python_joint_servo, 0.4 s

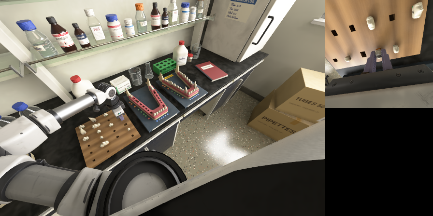R joints -69 100 102 117 87 75 26, 668 91 46, 0 -1 -100, 95 30 0, 16. Torso joints 627. Base. Camera 241 -25 611, 57 -21 -79, -34 -94 0
arm.servo_j([-1.201, 1.737, 1.779, 2.036, 1.511, 1.306, 0.456])
arm.gripper.move(0.016)
torso.move(0.627)
base.move(0.000, 0.000, 0.000)

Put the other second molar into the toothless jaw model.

arm.servo_j([-1.162, 1.782, 1.676, 1.992, 1.416, 1.385, 0.647])
arm.gripper.move(0.011)
